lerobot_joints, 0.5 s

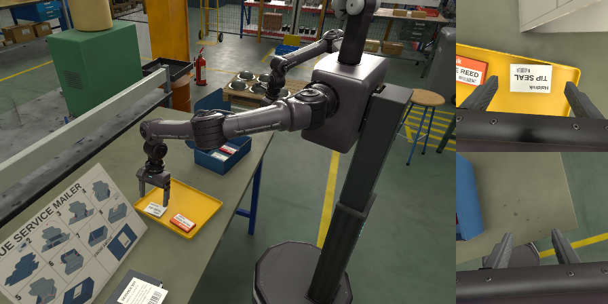R joints 100 54 -116 116 -65 -13 -34, 460 -218 997, 22 1 -98, 5 -100 0, 56. L joints 83 57 -107 66 -73 -7 21, 504 502 930, -4 22 -97, 98 19 0, 97. Torso joints 839. Base. Camera -204 1014 1742, 48 -66 -58, -80 -60 3
{"right_j1.pos": 100.4, "right_j2.pos": 54.4, "right_j3.pos": -115.6, "right_j4.pos": 116.4, "right_j5.pos": -64.7, "right_j6.pos": -12.9, "right_j7.pos": -33.6, "right_grip.pos": 51, "left_j1.pos": 83.5, "left_j2.pos": 57.1, "left_j3.pos": -106.8, "left_j4.pos": 66.2, "left_j5.pos": -72.7, "left_j6.pos": -6.6, "left_j7.pos": 21.5, "left_grip.pos": 89, "t1.pos": 839.4, "forward.pos": 0.0, "left.pos": 0.0, "turn_left.pos": 0.0}

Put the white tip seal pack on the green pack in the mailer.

{"right_j1.pos": 100.4, "right_j2.pos": 54.4, "right_j3.pos": -115.6, "right_j4.pos": 116.4, "right_j5.pos": -64.7, "right_j6.pos": -12.9, "right_j7.pos": -33.6, "right_grip.pos": 51, "left_j1.pos": 83.2, "left_j2.pos": 56.7, "left_j3.pos": -106.5, "left_j4.pos": 65.0, "left_j5.pos": -73.0, "left_j6.pos": -6.3, "left_j7.pos": 22.7, "left_grip.pos": 89, "t1.pos": 839.5, "forward.pos": 0.1, "left.pos": -0.1, "turn_left.pos": 0.0}
